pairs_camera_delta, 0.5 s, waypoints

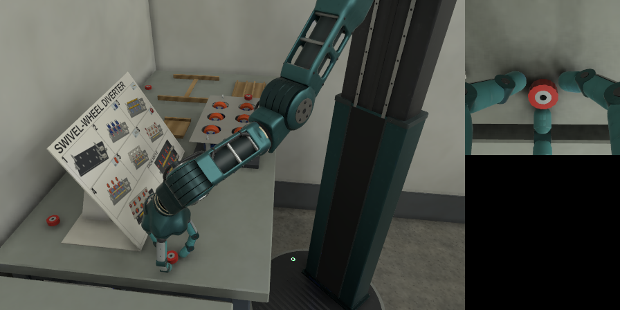R -135 219 788, -1 84 54, 80 34 -50, 37, tips 0 -27 152, 23 13 153, -23 14 152. Base. Camera 632, 1 -84 -55

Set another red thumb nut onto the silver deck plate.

position x=+0 y=+0 z=+0 grip=-15 thumb thumb_x=+0 thumb_y=+8 thumb_z=+0 index index_x=-7 index_y=-4 index_z=+0 middle middle_x=+6 middle_y=-3 middle_z=+0 | base forward=+0 left=+0 turn_left=+0.0
